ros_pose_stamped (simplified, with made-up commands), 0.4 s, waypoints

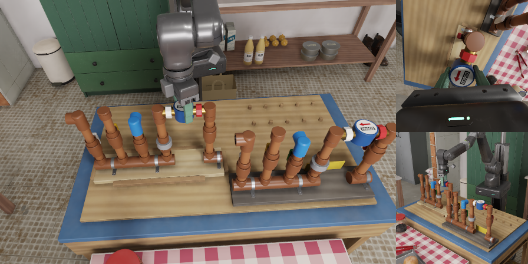R 633 -161 265, 0 1 -100, 98 21 0, 53. Base. Camera 1144 -236 763, -65 14 -75, 25 97 -3
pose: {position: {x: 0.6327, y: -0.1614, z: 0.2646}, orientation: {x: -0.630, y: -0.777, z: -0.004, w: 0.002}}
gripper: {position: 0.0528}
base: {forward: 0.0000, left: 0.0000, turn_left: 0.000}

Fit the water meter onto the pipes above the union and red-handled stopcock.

pose: {position: {x: 0.6307, y: -0.1609, z: 0.2366}, orientation: {x: -0.628, y: -0.778, z: -0.002, w: 0.001}}
gripper: {position: 0.0424}
base: {forward: 0.0001, left: -0.0001, turn_left: -0.001}
